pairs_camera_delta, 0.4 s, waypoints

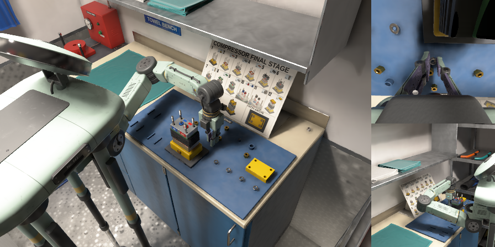R 107 65 1163, 8 71 70, -73 -43 53, 14. Base. Camera 912, -9 -71 -70

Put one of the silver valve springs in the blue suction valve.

position x=-17 y=-56 z=-48 rotation rx=-1.8 ry=-17.1 rz=-17.2 grip=-6
